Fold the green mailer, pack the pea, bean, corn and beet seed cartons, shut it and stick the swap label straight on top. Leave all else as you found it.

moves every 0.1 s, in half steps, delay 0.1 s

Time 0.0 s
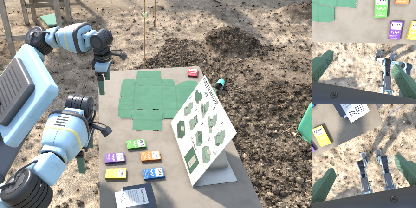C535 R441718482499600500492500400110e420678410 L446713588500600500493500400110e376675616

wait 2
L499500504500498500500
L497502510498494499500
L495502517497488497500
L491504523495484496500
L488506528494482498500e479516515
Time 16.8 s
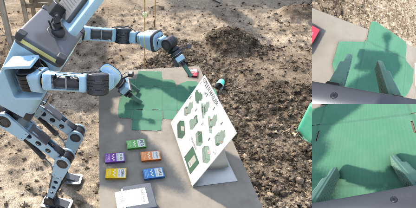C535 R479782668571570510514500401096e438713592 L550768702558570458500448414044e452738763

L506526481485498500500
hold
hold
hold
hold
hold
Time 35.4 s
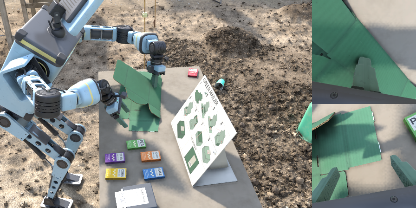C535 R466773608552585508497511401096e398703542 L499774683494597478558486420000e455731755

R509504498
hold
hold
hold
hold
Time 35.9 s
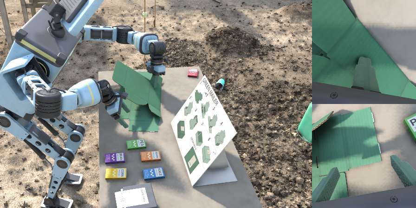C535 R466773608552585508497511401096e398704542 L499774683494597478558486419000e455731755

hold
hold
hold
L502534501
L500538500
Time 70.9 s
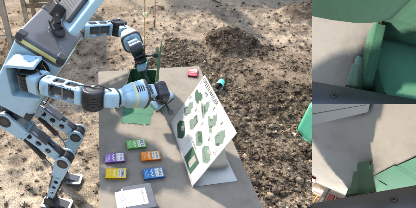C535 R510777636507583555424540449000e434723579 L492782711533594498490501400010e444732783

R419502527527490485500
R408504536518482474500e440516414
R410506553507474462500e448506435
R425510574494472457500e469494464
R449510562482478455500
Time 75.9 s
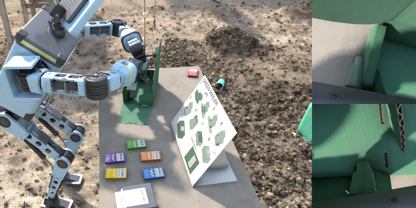C535 R469780665492597521489520403000e437715587 L491782711533594498489501401010e444732783

R510508430519504485500
R495506438512504481500
R486500440500504477500e457484433
R486488425482504474500
R490476404468506472500
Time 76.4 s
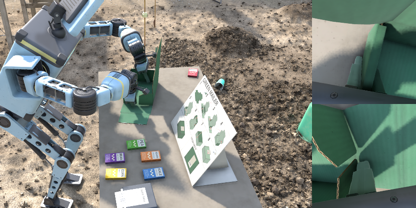C535 R470781648509594532491533406000e426717566 L491782711533594498489501401010e444732783

R490470383459508469500
R493470367458508471500e444460448
R501480361465506484500e438472447
R507490369473502494500e441488452
R505498389479500500500e449500460
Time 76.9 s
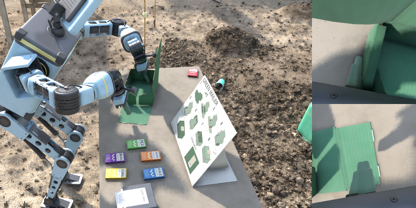C535 R468774616534594500490504401000e412707551 L491782711533594498489501401010e444732783

R506496421487500501500e464498475
R505502460493502502500
hold
hold
hold
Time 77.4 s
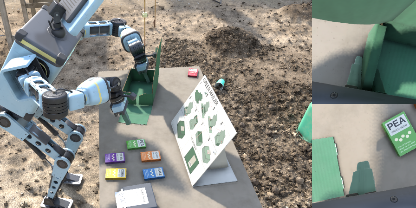C535 R468773599533594490489493401000e404706545 L491782711533594498489501401010e444732783

hold
hold
R506504500
hold
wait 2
R494520505502502501540 L502526499502498499495
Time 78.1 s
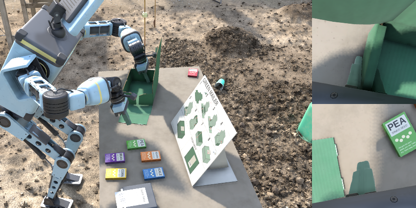C535 R469773599533594490489493401000e404707545 L491782711533594498489501401010e444732783

R487536509504504501540 L500520500500500500500
R485540508502504501540 L502518501499500502500
R488534507502502499540 L502514501498500501500
R494530507502500501530 L502514501496500501500
R499522504 L502514501494500500500
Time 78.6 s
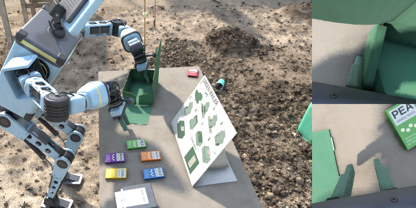C535 R465781601533594491487495401052e405711545 L491782711532595496489499401009e443732784

R501512502500500500500 L502514501494500500500
L502514501494500500500
R502504501 L502514501496500501500
hold
hold
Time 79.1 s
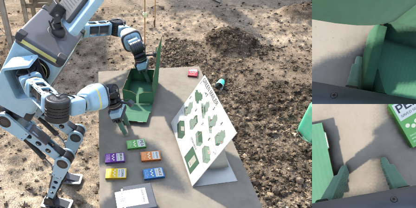C535 R465783601533594491487495401060e405712545 L491782711532595492489495401009e442733785

R505500520511500499500e502498501
R508494538521500498500e497500497
R508480536526500497500e488500490
R506470531526500495500 L501516498
R505462535518498497500
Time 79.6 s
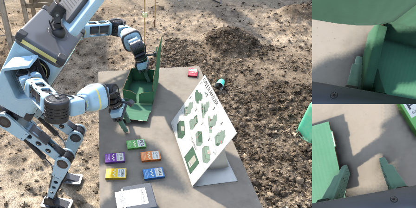C535 R466781606535594504486510401058e402712543 L492782712532595493489496401009e442733785

R508462538509498498500 L498518493498502499500
R522464548506500500500 L498520493498502499500
R535472558506500500500 L498522493500502500500
R549488568511500499500e554492543 L498524493502502499500
R552504571515500498500e552504542 L498526493504502499500
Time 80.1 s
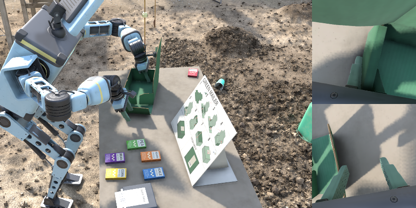C535 R470772616536592512487518403060e407709547 L492782712532595496490499401009e443733784

R545520569515500498500e545514540
R537532567511500497500e545522540 L498528493502502499500
R525538551501500498500e542518541
R513538535489500501500e538508542 Le502506494
R508534523483500501500e535500543
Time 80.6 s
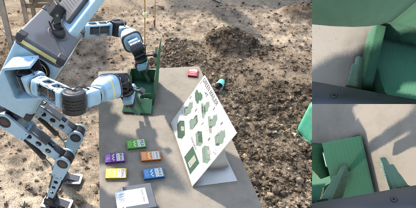C535 R480778634537591519487526404060e422712560 L492782712532595497490501401009e443733784

R505532518483500501500
R503526526487502502500
R507510533493500502500
R506510529
R504506514504500501500
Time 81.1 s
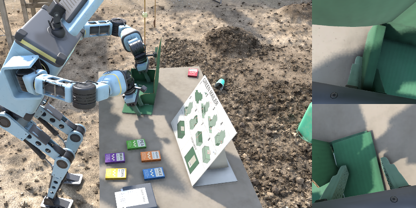C535 R481782640536593508486514402061e428712569 L492782712532595497490501401009e443732784

R502494507520500497500
R503480505535498495500
R501472502543498494500e456518437
R501470502546498492500e451520438
R501472502548498493500e448530441
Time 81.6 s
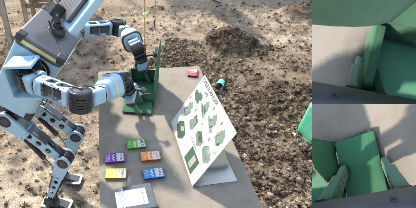C535 R481779640538589524487531406063e423714561 L492782712532595497490501401009e443732784

R503470505550498494500e452532451
R502470507552498494500e449532452
R502468509547500495500
R504470516515500498500
R506478523479500502500
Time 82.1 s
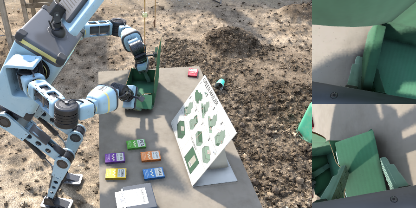C535 R481771641542569559490568428061e411722549 L492782712532595497490501401009e443732784

R508480531457500504500
R509486534452500507500e566438573
R509486542459500505500e562440580
R510488553468502503500
R511502557480502503500
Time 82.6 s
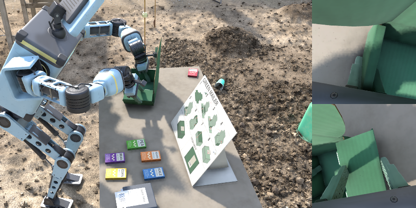C535 R482766650539586532488539409061e427707568 L492782712532595497490501401009e443732784

R509524548487500502500
R506536529476500504500
R504536514467500505500
R505522506476500504500
hold
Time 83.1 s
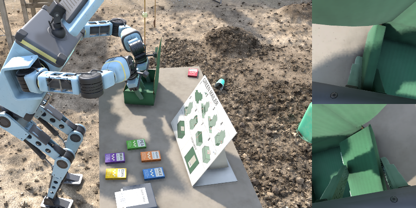C535 R483771659536592514487520403061e434706582 L492782712532595497490501401009e443732784

R503502497498500499497
R502502499500500500496
R502502499500500500510
hold
hold
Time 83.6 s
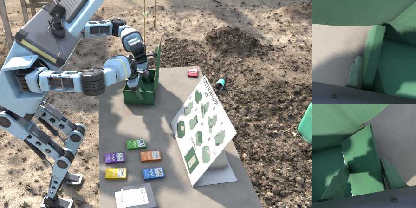C535 R483772659536593510487516402062e435706584 L492782712532595497490501401009e443732784

R502502499500500500490
hold
hold
hold
R502510499498500501490
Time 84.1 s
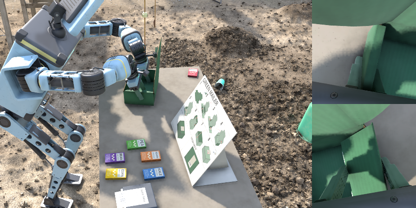C535 R483772659536593511487516402063e435706584 L492782712532595497490501401009e444732784

R502516499495500503490
R503522497491500502490e506498516
R502530492489500503490e506498516
R501536488486500504490
R502542486484500506500
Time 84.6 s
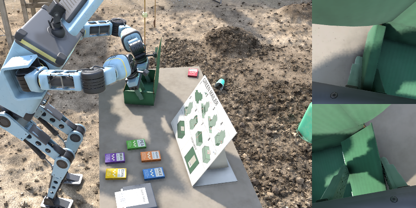C535 R483772659537593508487513402059e435705586 L492782712532595497490501401009e443732783

R502542486
R502534486491500504490
R503504497498500499496
hold
L499528496
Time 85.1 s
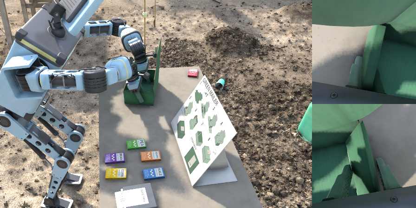C535 R483777658535594501486506401046e436706588 L492782712532595497490501401009e443732783

L502502499500500500500
hold
hold
hold
L500502500
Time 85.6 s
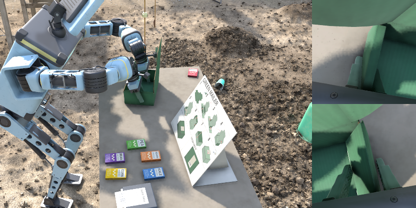C535 R483777657535594501486506401046e436706588 L492782711531595497489500401009e443732784

R500502500500500500463
R500502494498500499500 L500510500
R496502486496500501500 L500520500
R497500489493500502500 L499524498
R498502491493500502500
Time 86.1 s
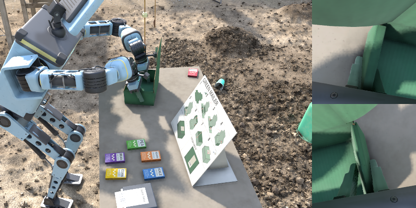C535 R483777656535594499486504401020e436706588 L492782712531595497489500401009e443732784

R500504494496500501500 L500524500
R500508492
R500516492
R500524494
R500534494498500501495
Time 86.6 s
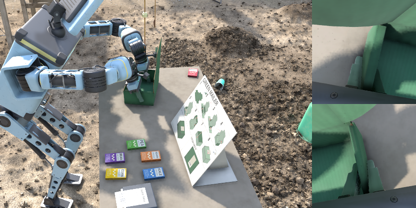C535 R483778654535594496486501401012e436706588 L492782712531595497489500401009e443732783

R499544496
R501550496
R501556498
R501554498e505522506
hold
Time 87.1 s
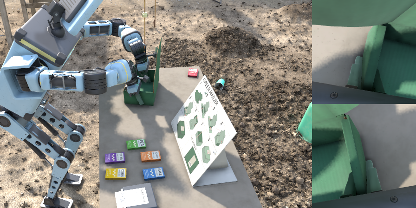C535 R482782654535594495486500401010e437709588 L492782711531595497489500401009e443732783

R503546497
hold
R505546497
hold
hold
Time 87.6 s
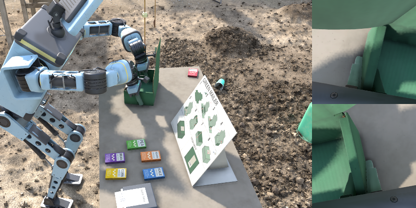C535 R482783654533594496486500401010e437708589 L492782711531595497489500401009e443732783

R502520499501500498524 L500510500500500500525
R500494500 L500492500
R498466501 L494466500
R491438502e491460495 L489438501
R483422501e488452492 L485420502
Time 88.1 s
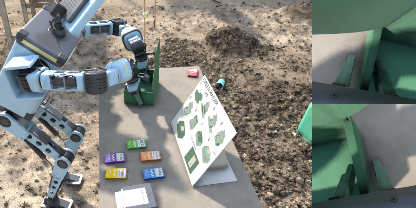C535 R481778654532595496486500401034e436707588 L491777712531595497489500401034e443731784

R482416499502502501500e484450489 L483416508500498500500
R478422477508504509500 L482422528495496509500
R472430454516508515500 L481430553488492519500
R466444430522512523500 L480442575482488528500
R463458419527512529500 L481456586478484531500e450480558
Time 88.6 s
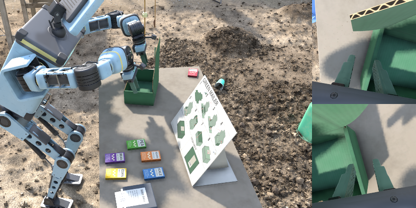C535 R475757648526597503482508402034e430696579 L486756720523597492494493400034e440722789

R470470425526512526500 L486468579482486528500e455486549
R477478441521510521500 L489476561485490523500
R488488469 L492488533
R496496491503502503500 L499496512499498504500
hold
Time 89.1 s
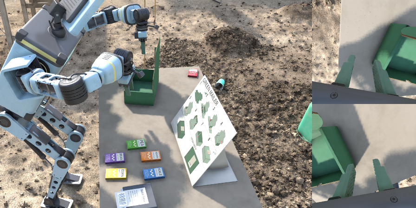C535 R468750633510598519472521406034e419700560 L483749735505598480505480402034e430720800

hold
L501502498500500500500
hold
R498500499
hold
R498500499
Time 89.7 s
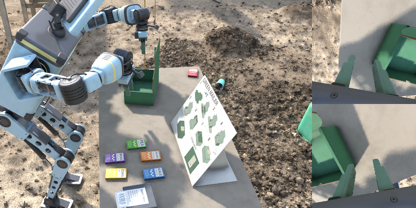C535 R468751633510598519471521406034e419700560 L483749735505598480505480402034e430720800

hold
hold
R497506462498496501538e483502480
R492512421495492503500e462508458
R488518388495490503500e446518443
R488522376493490502500e438524440
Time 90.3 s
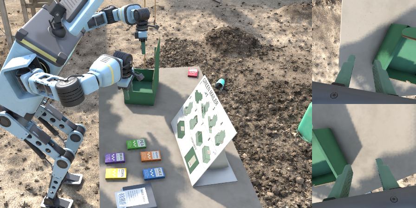C535 R467752622508598517475518405059e411702552 L483749735505598480505480402034e430719800

R488522368491488502500e433524443
R486522367491488502500e437522453
R486520367493488504500e439520459
R486522367493488504500e440522464
R488522368491488502500e448516472
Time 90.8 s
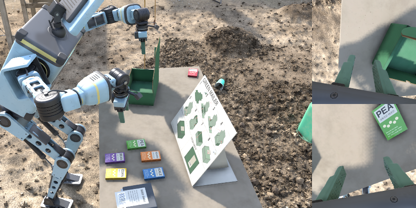C535 R464757590505599512484512402072e397707541 L483749735505598480505480402034e430720800

R488522368491488502500
R488520369491488504500
R488520369491488504500
R486522367491488502500
R488520369491488502500e477504493
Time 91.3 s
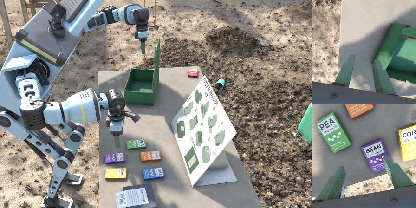C535 R460763554501600505495505400072e385712535 L483749735505598480505480402034e430720800

R488516388493490502500
R493512415493492502500
R497508453
R500502485
hold
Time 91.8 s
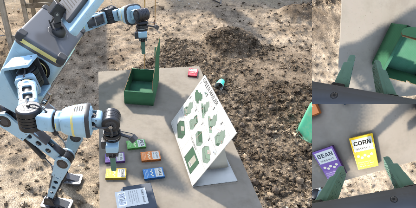C535 R458767528499600501503501400072e381713534 L483749735505598480505480402034e430719800

hold
R504526501
R505550504
R503560503
R503554503501500498500
